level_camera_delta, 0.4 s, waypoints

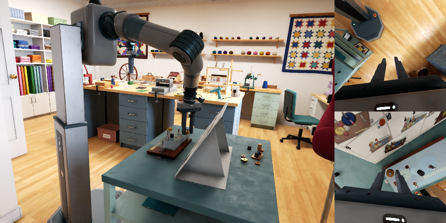R 127 377 1091, 0 100 0, -87 0 -49, 37. L -288 103 1714, 0 100 0, -46 0 89, 31. Base. Camera 442, 1 24 97, 100 -4 0

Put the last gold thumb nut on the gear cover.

R501493499500501500500 L500500500 B500500500
